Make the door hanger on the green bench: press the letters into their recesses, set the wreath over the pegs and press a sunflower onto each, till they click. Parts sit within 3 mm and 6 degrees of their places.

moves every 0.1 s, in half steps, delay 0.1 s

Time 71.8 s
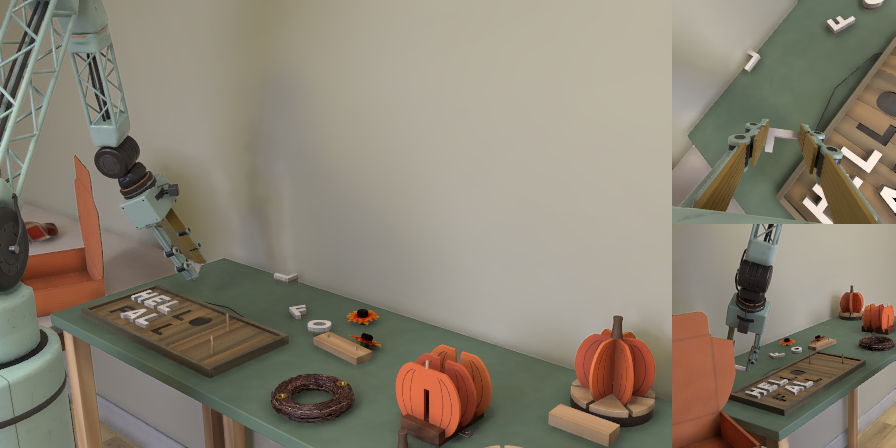C517 R400668738543589517474530408053e359485677

R501502465510580525500
R501502465510580525500
R501502467512580526500
R501500465511582528500
R501502465509584529500
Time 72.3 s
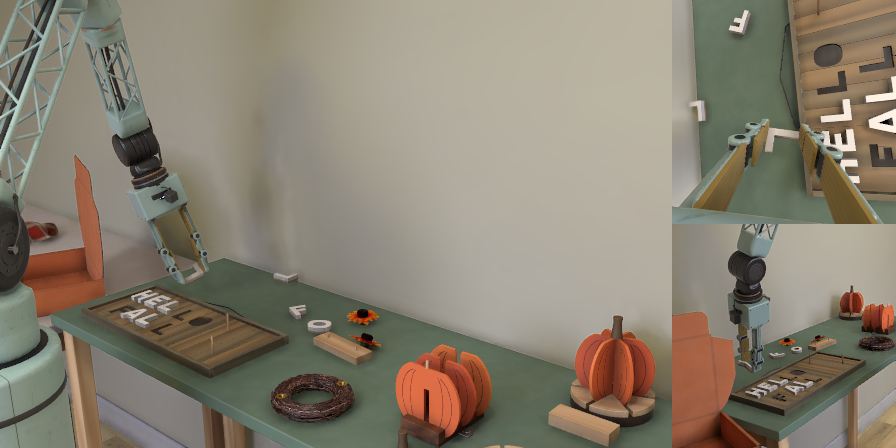C517 R400669729527596500412525461053e368483674

R501502465507584529500
R501502465504586530500
R501500465504588530500
R503502466504588532500
R501502465501586534500
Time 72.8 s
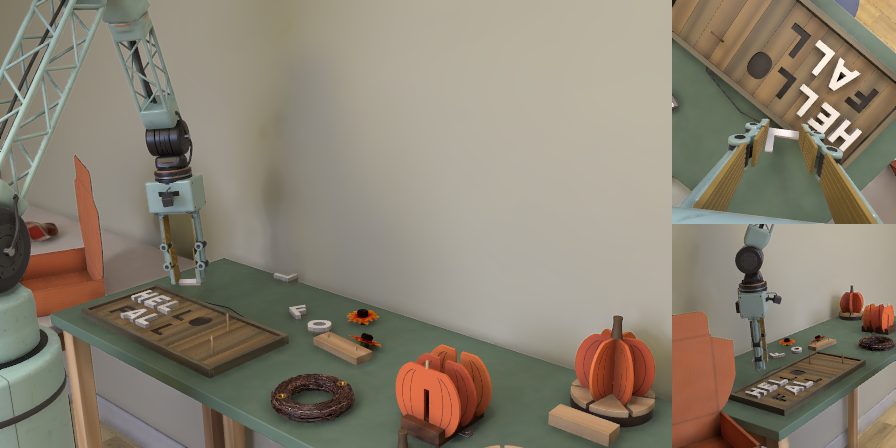C517 R400669721504600495404505529053e380481669

R501502467501586534500
R500500469499586535500
R501500467499586535500
R503500468496588536500
R503500466494588538500
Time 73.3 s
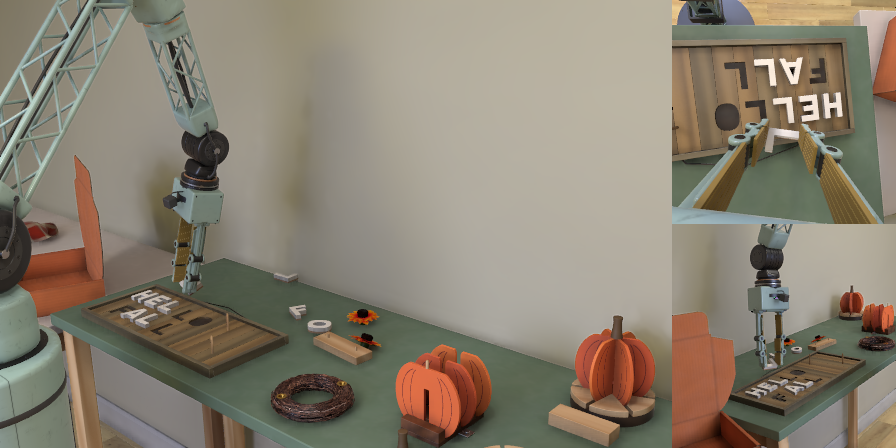C517 R400669712473596506462483591053e401481660

R503500468494586538500
R501500467494584538500
R501502467493584535500
R502502469493578533500
R501510473492568529500
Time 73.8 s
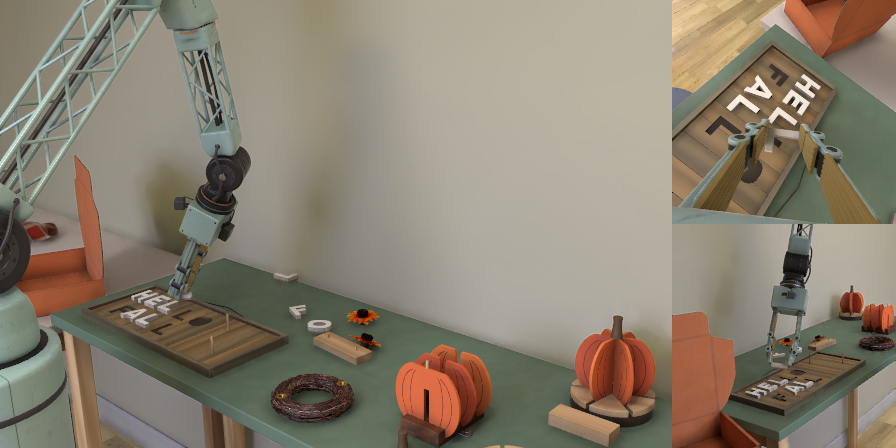C517 R401669704458587527534488593053e415483653

R501528482494548521500
R501542490496530514500
R501540496
R501526498498504501500
hold
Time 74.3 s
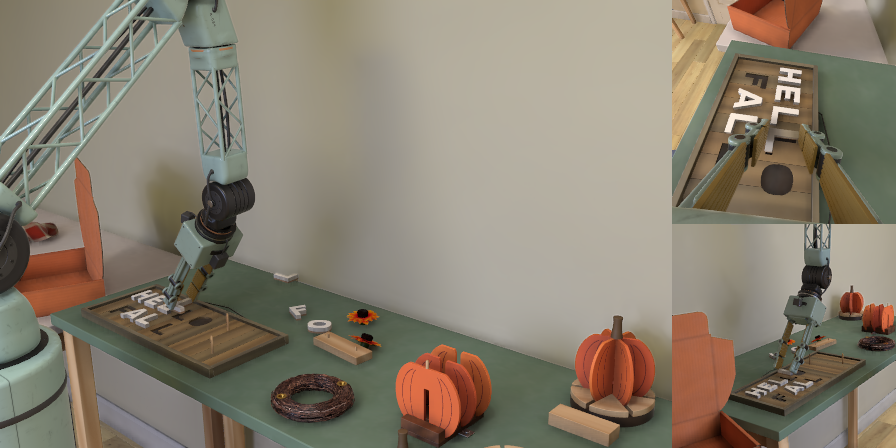C517 R401675700457580541569500573053e426491653

R500504500
hold
hold
R499504502
R499506502502500499500
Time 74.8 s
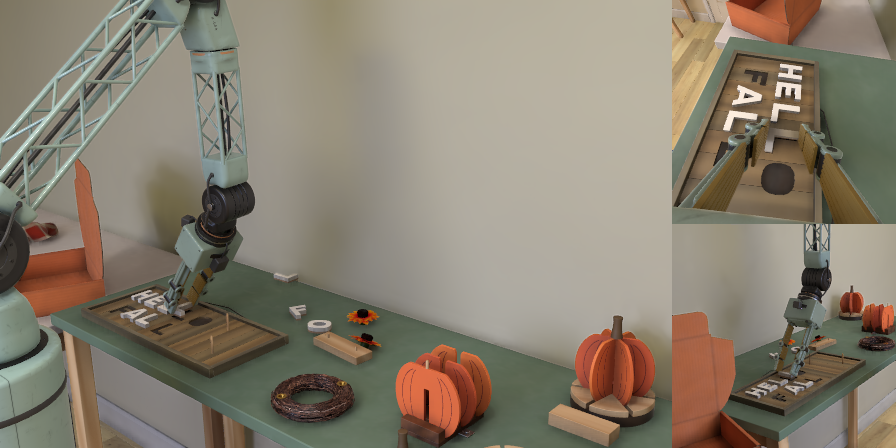C517 R401677700457581540569500573053e427492654

R501508502
R500506500
R501506498
R500508500
R500508500
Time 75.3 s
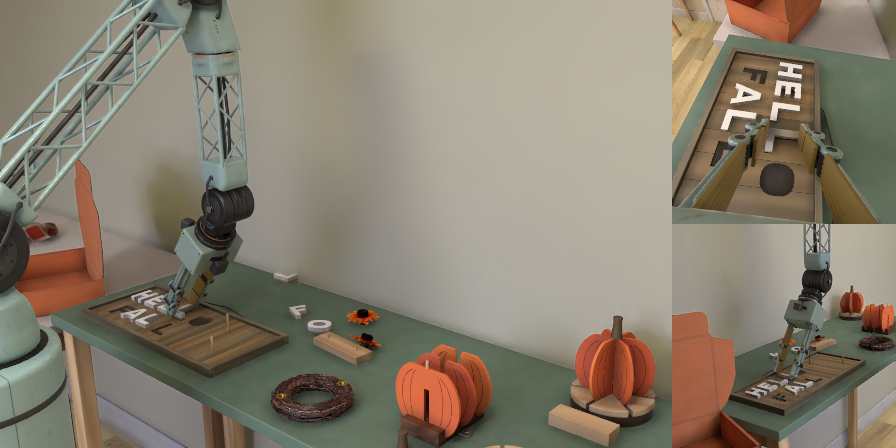C517 R401679700458581541569499573053e428494655

R500510500
R500510500
R500514500
R500520500
R500524500
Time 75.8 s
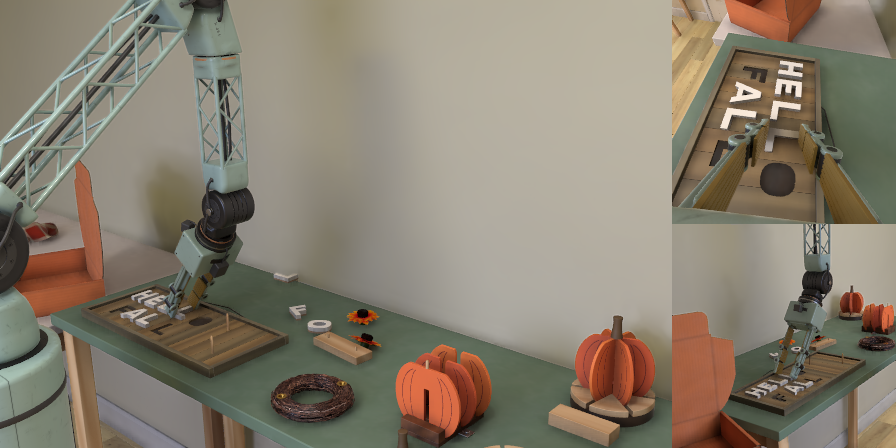C517 R401680700458581541569499573053e428494656

hold
R499524502
hold
hold
R499512502
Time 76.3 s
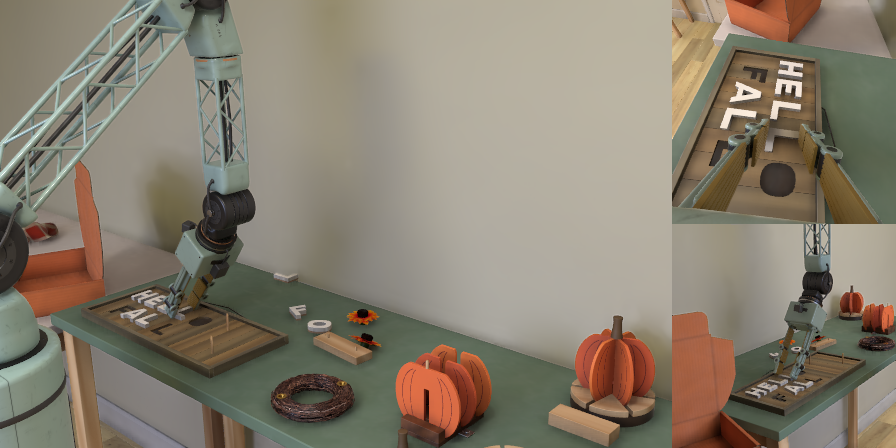C517 R401680700457580541569499572053e429495656

R499504502498500499510
R499502502
hold
R500500500
R500498500
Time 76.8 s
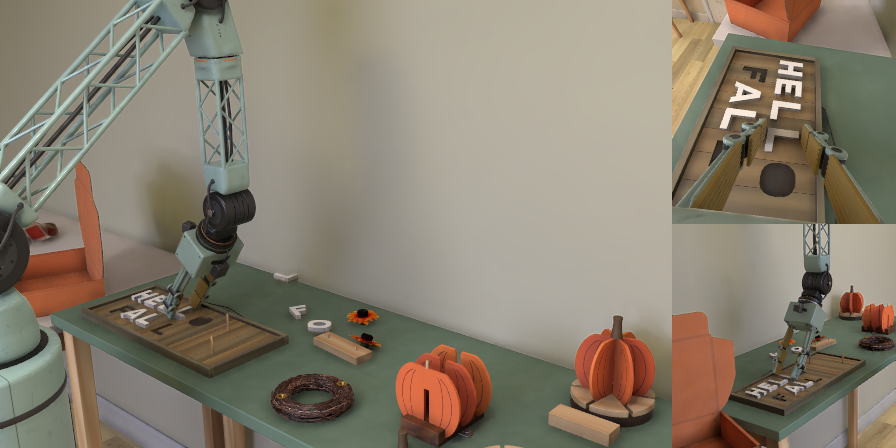C517 R401680700457581541569500572063e429495656

R500490500
R504480499
R518464495500504500500
R536456491498512499500
R567466483498524499500
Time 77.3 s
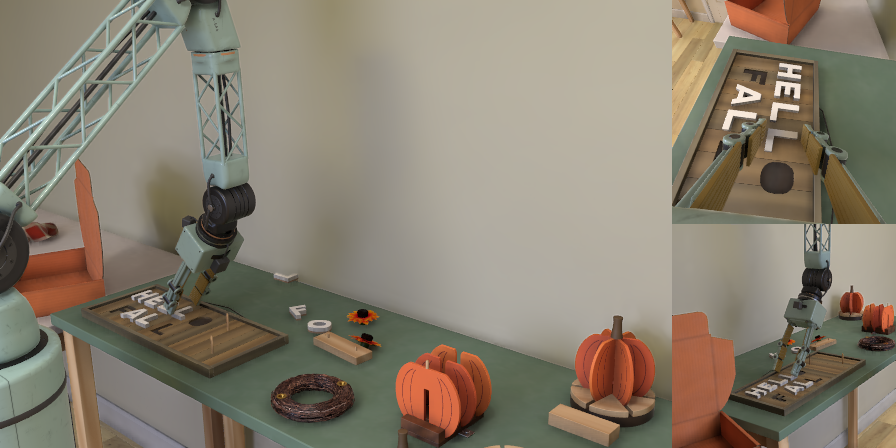C517 R403675700458581542571500571063e427488650

R596484476498534501505
R622498469498542501500
R632500465498544499500
R634500466497544497500
R636502466497544497500
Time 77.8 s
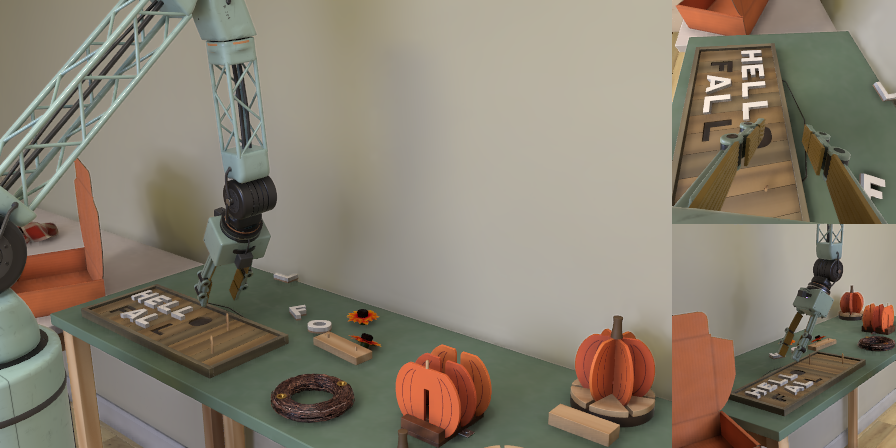C517 R427671693471581550588502548068e436486637

R636500466499544498500
R636502466499544496500
R635502468499542496500
R631504469499540496500
R616512471500536494500
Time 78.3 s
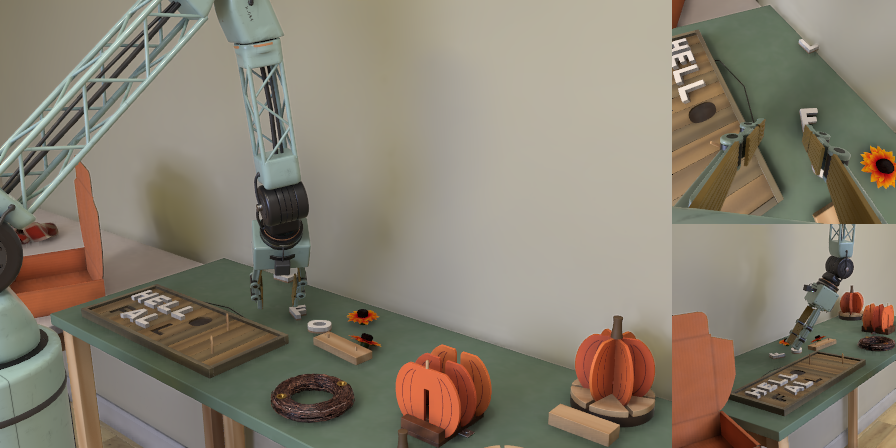C517 R465672684493582557600503509068e450488621

R593520478500530494500
R558520487500520494500
R531514494499510496500
R513506499
hold
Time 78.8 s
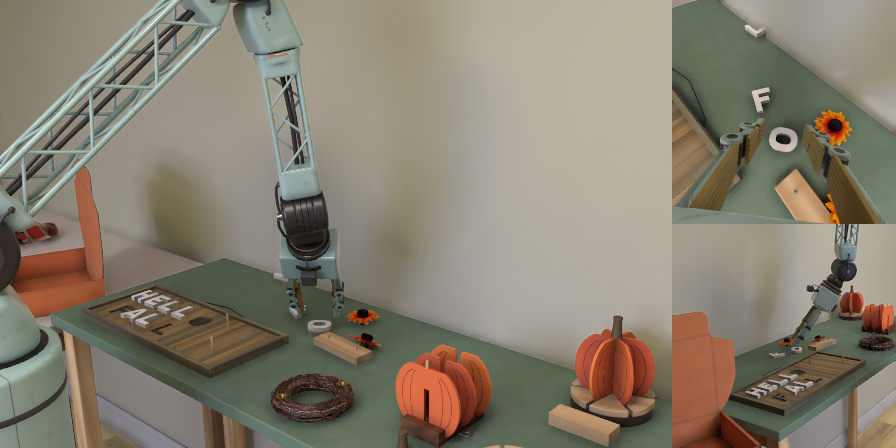C517 R483676679504582558600501491068e455492618

hold
hold
R498508501498506499500
R496518501498512499500
R496524501496510499500
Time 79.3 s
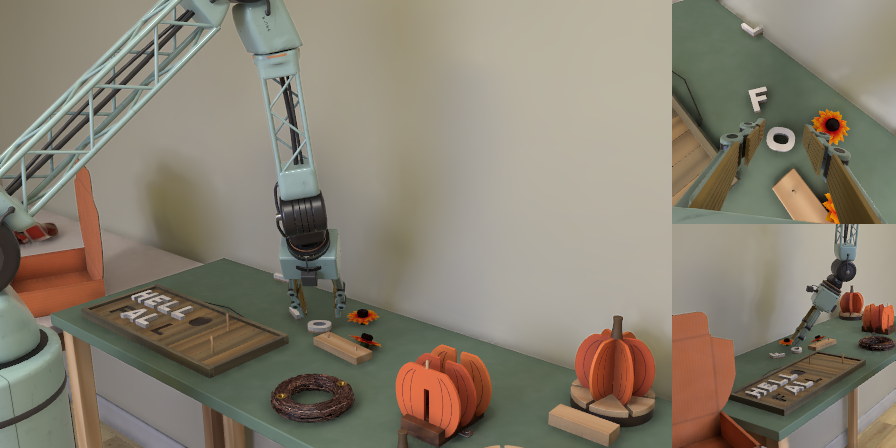C517 R483677679507582557599500488068e455493620

R496526499498506499500
R498520499
R500514500500502500475
R500506500
R500502500
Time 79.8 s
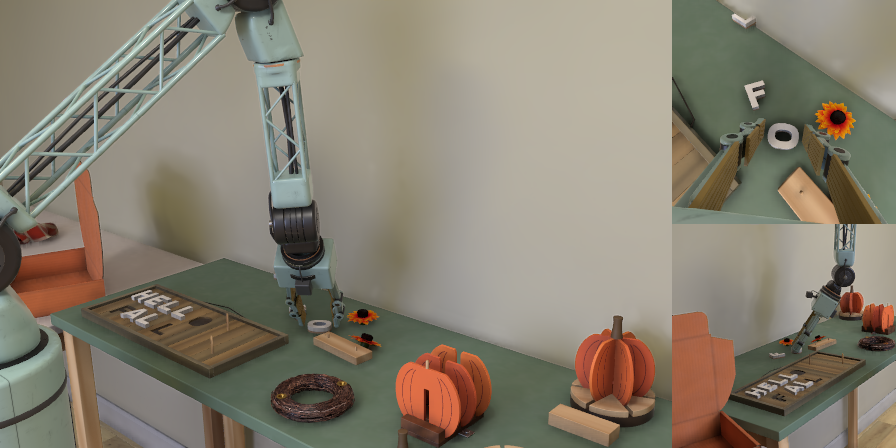C517 R482682679509583556599500484068e456496622

hold
hold
hold
hold
hold
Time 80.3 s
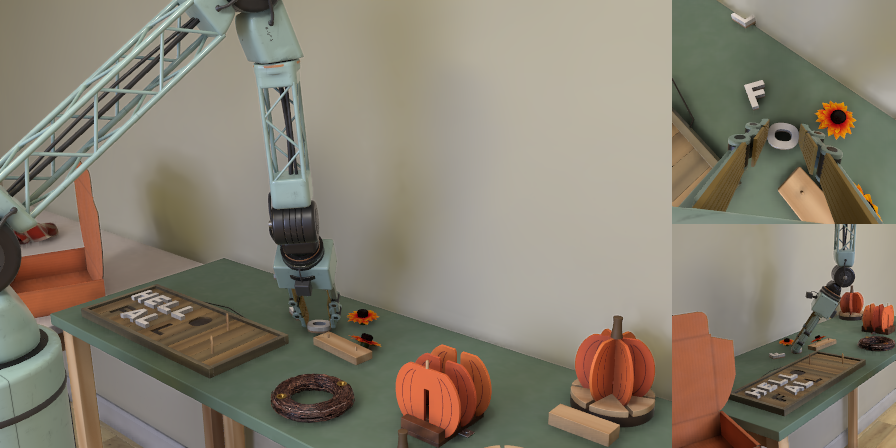C517 R482682679509583555599500484053e456496622

hold
R500492500
R498480499
R487458501498494499500
R470442504498488499500
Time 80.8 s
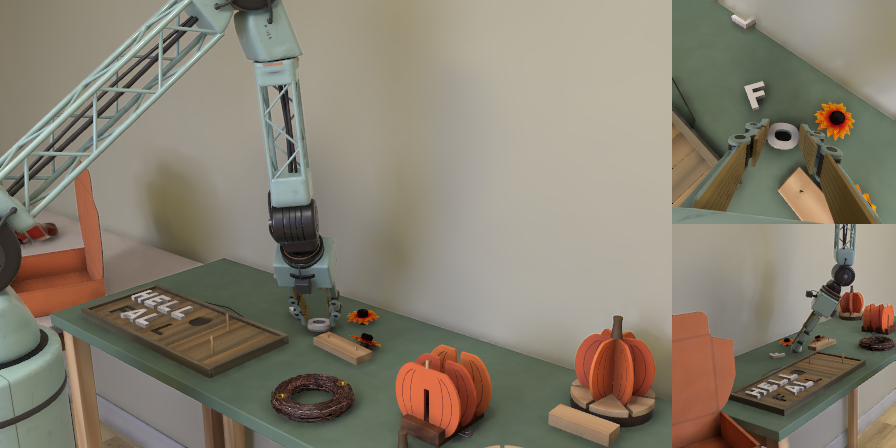C517 R482679679509583556599500484053e453492621

R440444509498478501500
R411458513499468502500
R388480517499458504500
R373494517499450504500
R367502518499446504500
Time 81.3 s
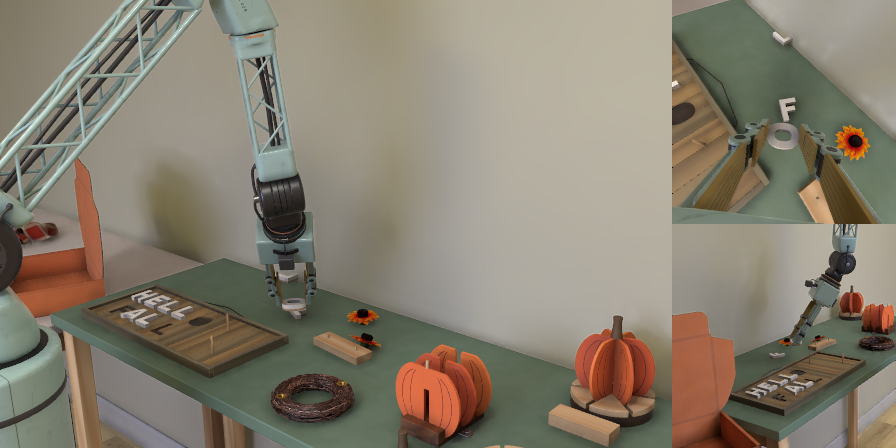C517 R462668682496584554600498509053e442482623

R364504519500444506500
R364502519500444506500
R365504517500442506500
R376506514503446505500
R393512512503452505500
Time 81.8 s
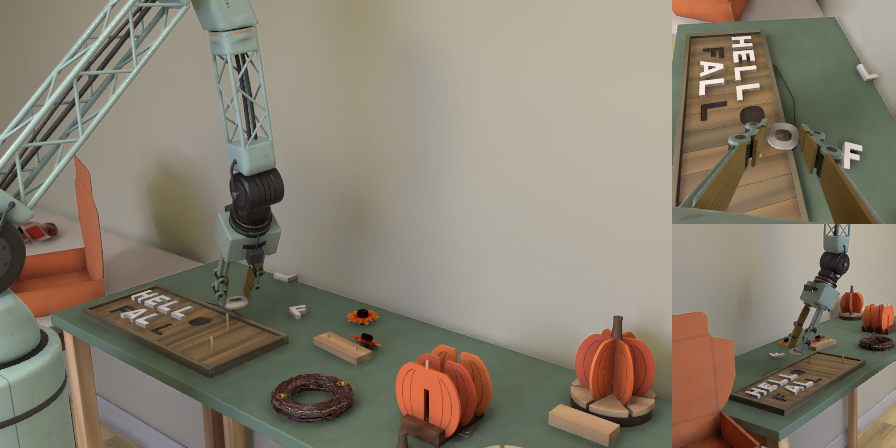C517 R428668687471584546584499555053e433482634

R423528510503464505500
R451542505501476504500
R477542502501488504500
R492528500
R500512500
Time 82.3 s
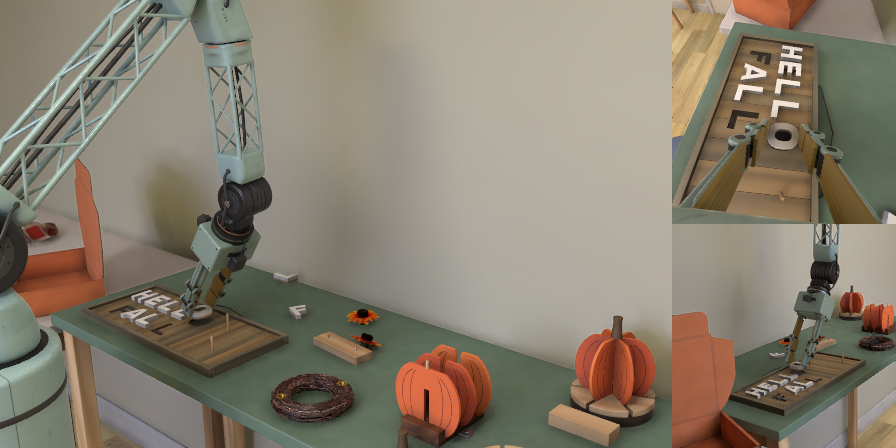C517 R413676688459583538569500573053e435490644

hold
hold
R500504500
R500506500
R500508500501500498500
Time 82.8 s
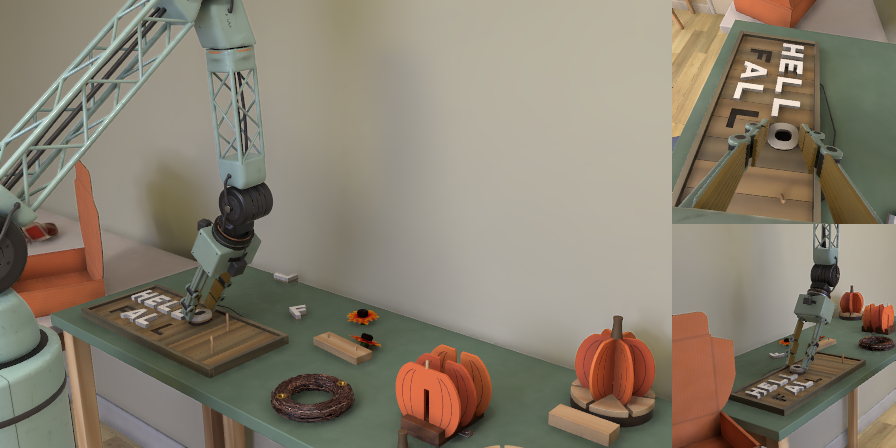C517 R413678688459583539569500573053e435491645

R500506500
R500506500
R500506500
R500508500
R500510500
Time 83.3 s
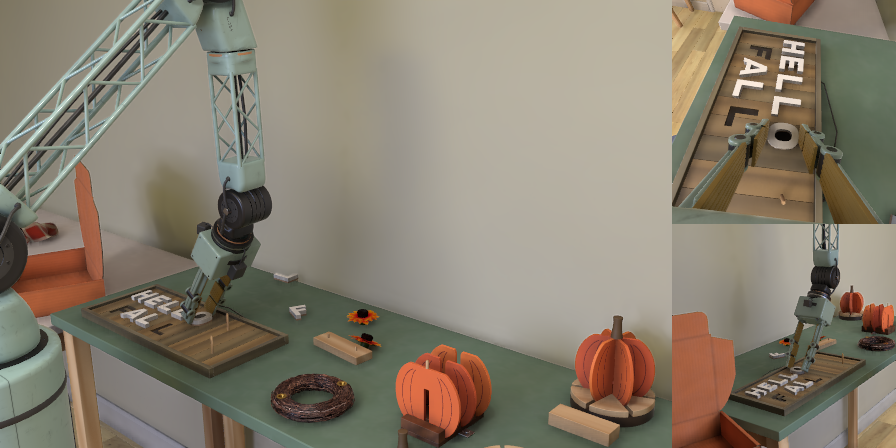C517 R413679688460583539569499573053e436492646

R500516500
R499522502
R499524502
hold
hold
